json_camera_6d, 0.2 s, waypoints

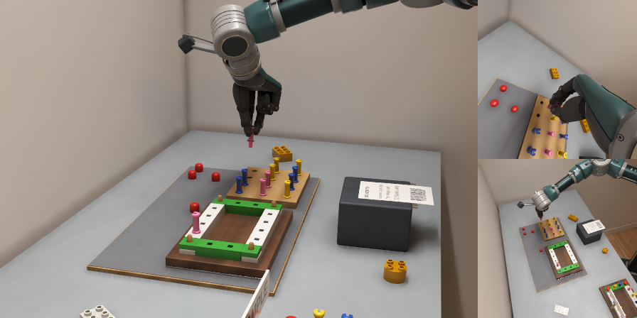R 22 -60 1168, 1 95 32, 44 -29 85, 0, tips 15 39 124, 24 52 125, 6 54 125, -10 41 58, -21 41 53. Base. Camera 443, 0 -95 -33
{"arm": {"position": [0.022, -0.060, 1.168], "rotation": [-0.899, -0.136, 0.417, 0.438, -0.292, 0.850], "gripper": 0.000, "thumb": [0.015, 0.039, 0.124], "index": [0.024, 0.052, 0.125], "middle": [0.006, 0.054, 0.125], "ring": [-0.010, 0.041, 0.058], "little": [-0.021, 0.041, 0.053]}, "base": [0.000, 0.000, 0.000]}

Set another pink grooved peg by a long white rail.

{"arm": {"position": [0.012, -0.050, 1.139], "rotation": [-1.000, -0.008, 0.013, 0.015, -0.319, 0.948], "gripper": 0.000, "thumb": [0.015, 0.047, 0.121], "index": [0.022, 0.048, 0.124], "middle": [0.006, 0.051, 0.124], "ring": [-0.010, 0.041, 0.057], "little": [-0.021, 0.041, 0.051]}, "base": [0.000, 0.000, 0.000]}
